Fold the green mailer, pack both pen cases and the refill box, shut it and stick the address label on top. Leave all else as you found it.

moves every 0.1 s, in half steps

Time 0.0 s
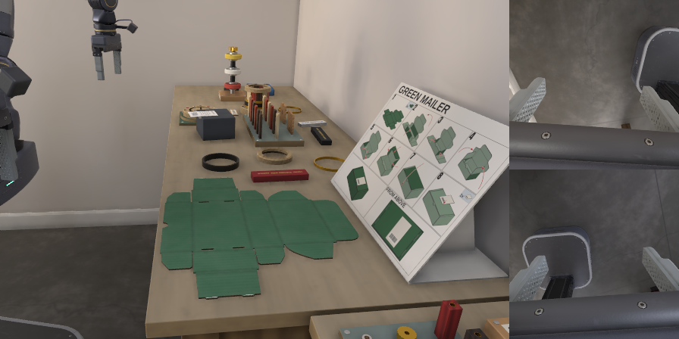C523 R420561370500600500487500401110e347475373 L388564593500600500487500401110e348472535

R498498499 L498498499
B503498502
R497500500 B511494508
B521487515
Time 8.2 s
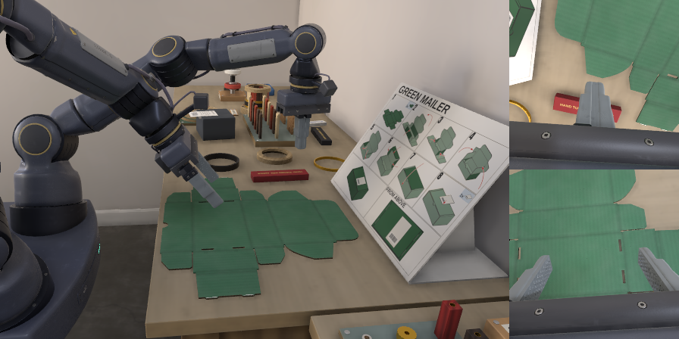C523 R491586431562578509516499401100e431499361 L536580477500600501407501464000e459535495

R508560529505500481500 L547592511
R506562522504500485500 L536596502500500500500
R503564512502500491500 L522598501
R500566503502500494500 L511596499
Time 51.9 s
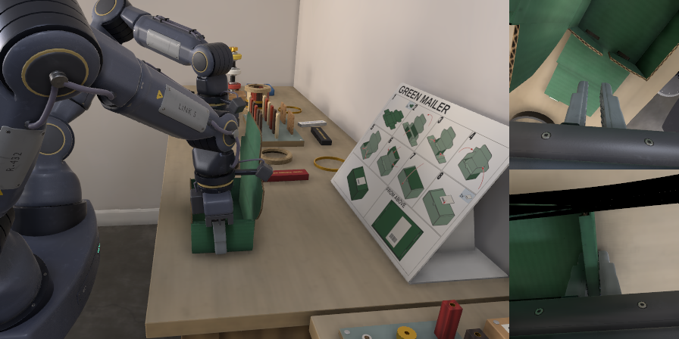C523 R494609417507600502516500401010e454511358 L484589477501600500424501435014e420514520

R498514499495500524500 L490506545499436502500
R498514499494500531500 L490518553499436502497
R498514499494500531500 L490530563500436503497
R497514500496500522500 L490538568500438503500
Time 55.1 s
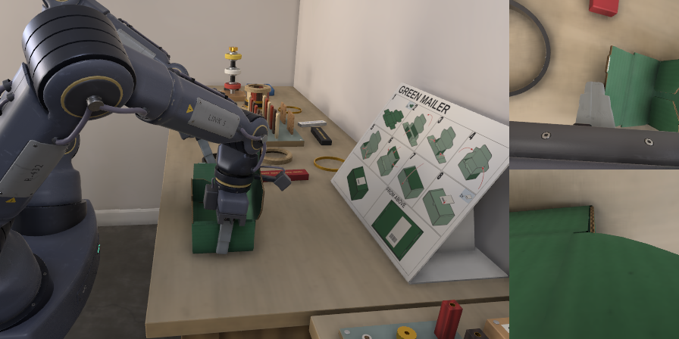C523 R494608417486599498516500401009e462517360 L482598497540589477522466408000e393504516

L502462474485508513500
L502462471486508515500e508510516
L504464468487508513500
L505464464489506514500
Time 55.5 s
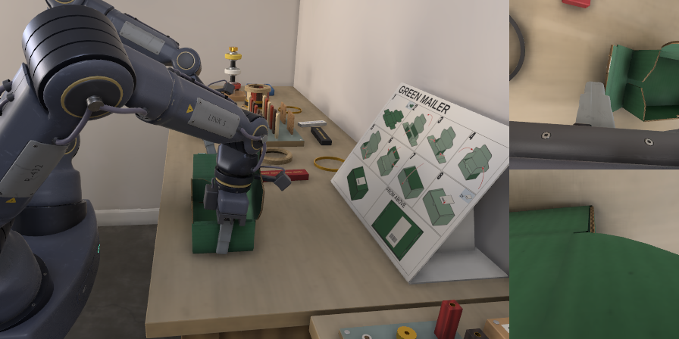C523 R494608417486599498516500401009e462517360 L483590491529589466521460411000e394506518

L506464456491506515515
L504468452495506514500
L504474452497508510535
L504486452497512508500
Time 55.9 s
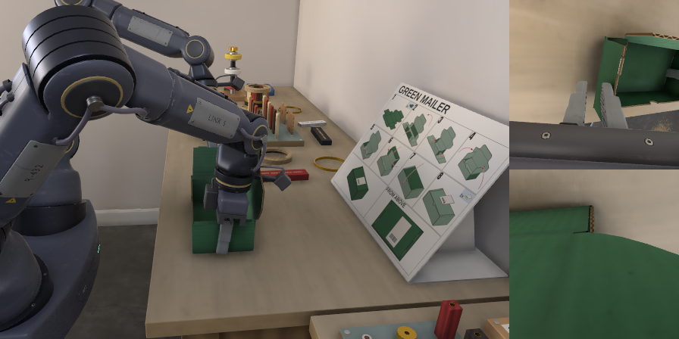C523 R494608417486599498516500401009e462517360 L484584481518590461520458411023e399508520

L507500455498516506540
L506510459
L505518464498504499514
L503526467494502498500
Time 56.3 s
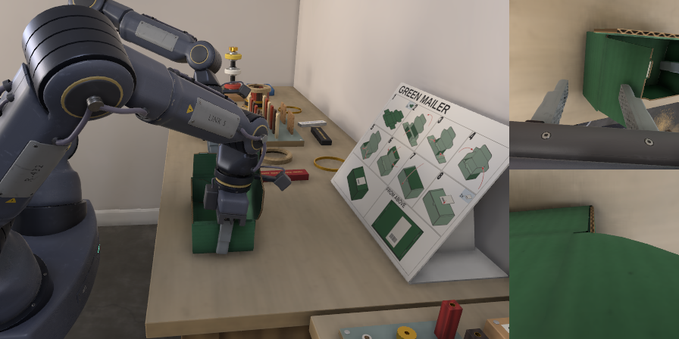C523 R494608417486599498516500401009e462517360 L485587473514590459514457411058e406510522

L499530469488500499483
L500536467484500498500
L502540468482500497500
L502528474497500498500
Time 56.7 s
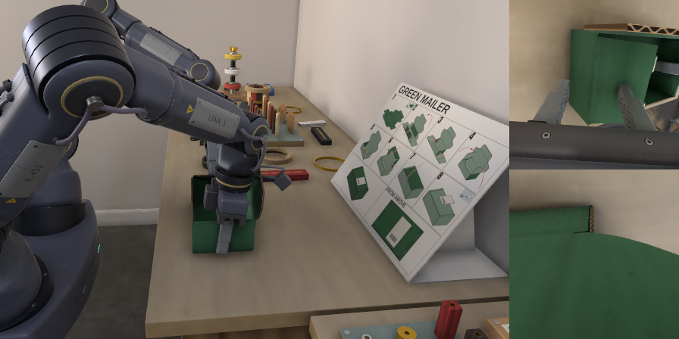C523 R494608417486599498516500401009e462517360 L486594466516584449514447416048e411514526

L502514481516500502500
L501514486534500506500
L499520492542500507500
L501526496545500507500
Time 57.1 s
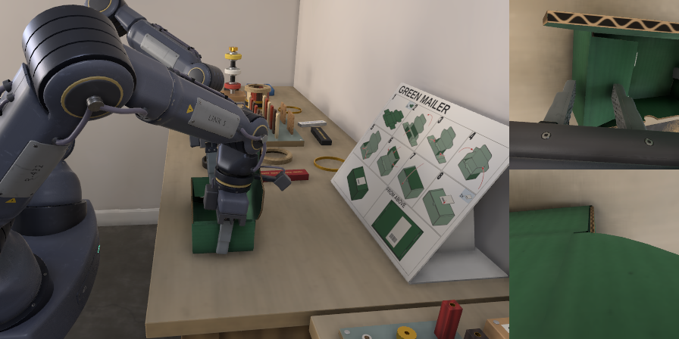C523 R494608417486599498516500401009e462517360 L486598463512595471515470406041e417512519

L500530500545500507500e553498457
L500532500544500506500e554504459
L499532502536500505480
L498530503520500503500
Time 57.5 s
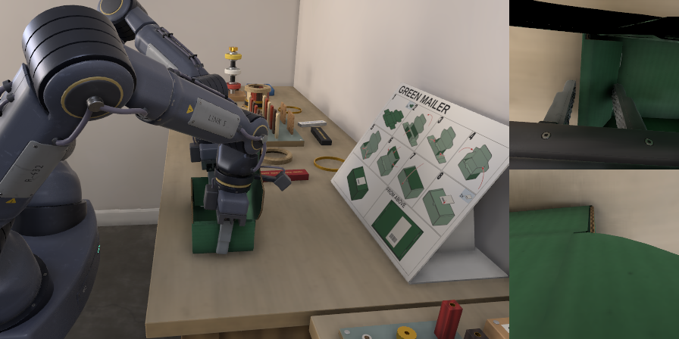C523 R494608417486599498516500401009e462517360 L486604463507600499516498401042e428512510

L499528504509500502471
L497518508503500500500
L497502510
L497496513
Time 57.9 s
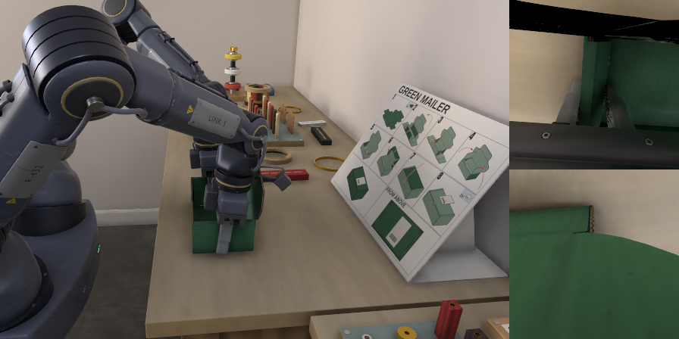C523 R494608417486599498516500401009e462517360 L486607465507600501516499401020e430513509

L496496515500500500490
L497498508502500501492
L498498506
hold
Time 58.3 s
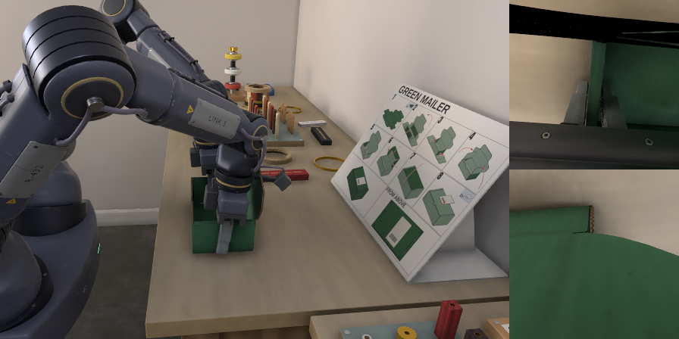C523 R494608417486599498516500401009e462517360 L486607466507600501516500401016e429512510

hold
hold
L500498500501500498500
hold
hold
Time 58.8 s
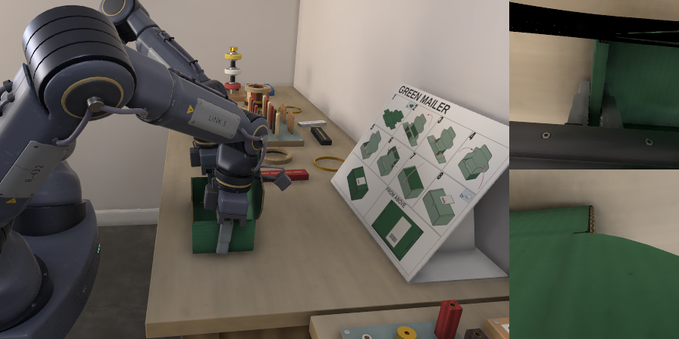C523 R494608417486599498516500401009e462517360 L486607466507600501516500401009e429512510

L499504502
L499510502
L497514500
L497516500
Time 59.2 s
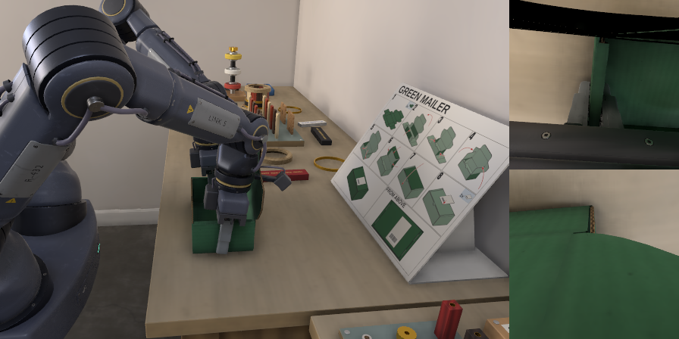C523 R494608417486599498516500401009e462517360 L486608466508600501516500401010e429512510

L497516500
L497516500
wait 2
R497508498 L498508499
R498502499498500503511 L498502499500500500511
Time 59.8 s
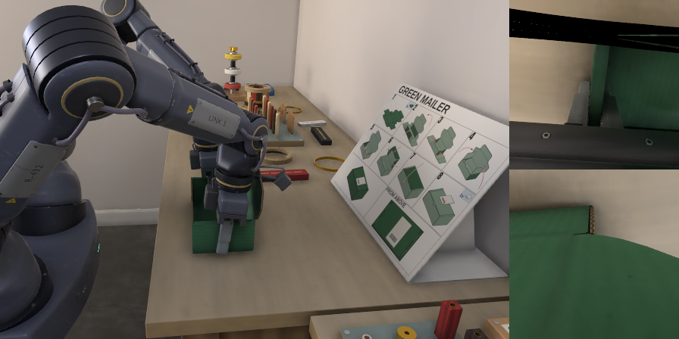C523 R494608417486599498516500401009e462517360 L486609466508600501516500401009e429513510

hold
hold
hold
hold
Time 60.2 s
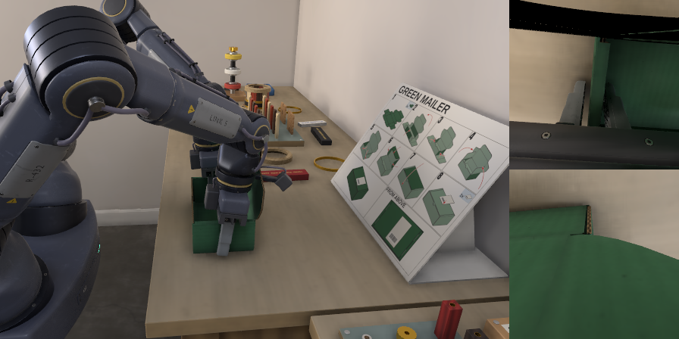C523 R494608416485599497516499401019e462517361 L486609466508600501516500401020e429513510

hold
R496498502502498497500 L498498499
R498482503505500476500 L500480497
R498456503507502458500 L498456499500500500540
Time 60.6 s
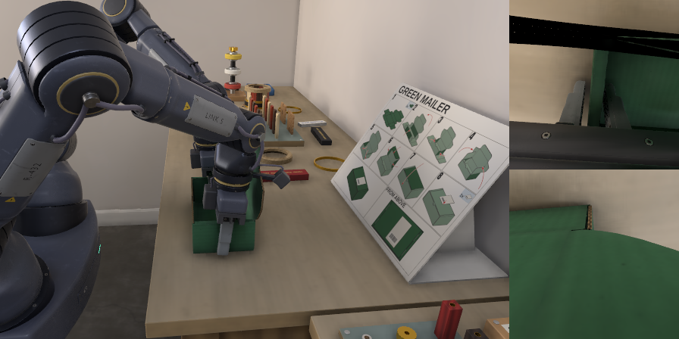C523 R494607417492600499516500401020e458514359 L486607466507600501516500401020e428512510

R496420499504500468500e430456476 L496420502500500500540
R496398495501496488540 L496396512500498500540
R494404478499484502540 L493404542499496504540
R488422460497466508540 L487426576500496507540
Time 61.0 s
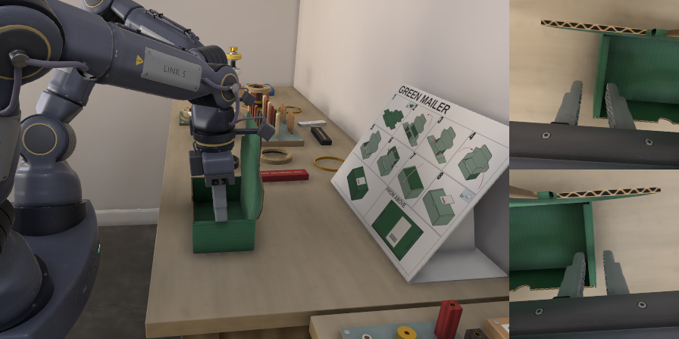C523 R493588415506600501521499402020e444506355 L485588470506600501517500401034e418507510

R485442448497452510540 L490444601498494509528
R483464444497444510540 L501466607498492509500e479504524
R487478452498440506500 L534484600
R491488466499440502500 L569496584500498503500
